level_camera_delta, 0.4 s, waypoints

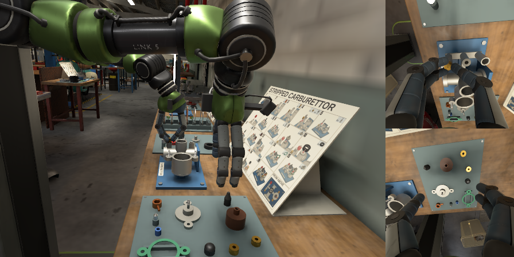R 66 184 399, 0 100 0, 7 0 -100, 99, tips 0 -59 145, 12 57 147, -12 57 147. L -61 244 709, -1 100 1, 100 1 -8, 3, tips 0 10 145, 12 -10 146, -12 -9 146. Base. Camera 331, 2 28 96, 100 -6 0

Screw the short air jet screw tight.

R500500500500500500501t500500500i500500499m500500499 L500499501500482499507t500504500i500496500m500496500 B500500500
